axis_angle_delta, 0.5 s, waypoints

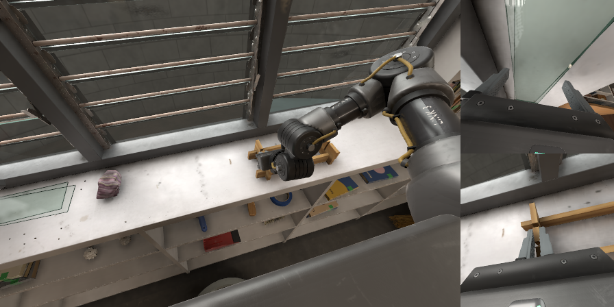R 510 -255 70, 74 0 -67, 0 -100 0, 11. L 566 705 35, -1 50 -87, -100 -2 0, 108. Base. Camera 123 -20 614, 61 -17 -78, -27 -96 0

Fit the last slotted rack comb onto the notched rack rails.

right position: 0.0 0.0 0.0; gripper: 4.0
left position: 0.1 0.1 -0.7
base: 0.0 0.0 0.0
